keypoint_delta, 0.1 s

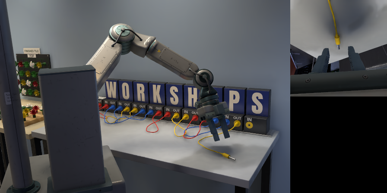R 260 418 1070, 23 89 -40, 88 0 48, 38. Base. Camera 1371, -1 23 97, 100 5 0

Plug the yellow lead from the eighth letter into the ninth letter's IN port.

R502510495500499500500499500
